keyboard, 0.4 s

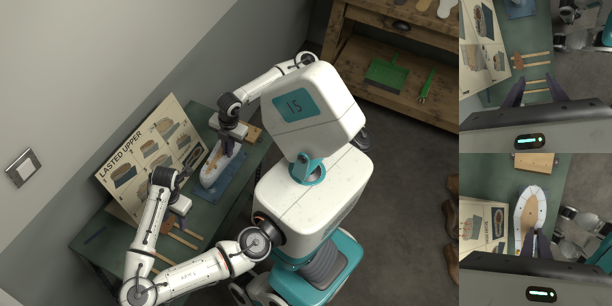R 7 1221 894, -1 100 1, 87 1 -49, 9. L -161 1193 599, 0 100 1, 87 0 -50, 56. Base. Camera 1359, 1 81 59, 100 -1 0

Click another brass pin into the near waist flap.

R> d1 r6 z12
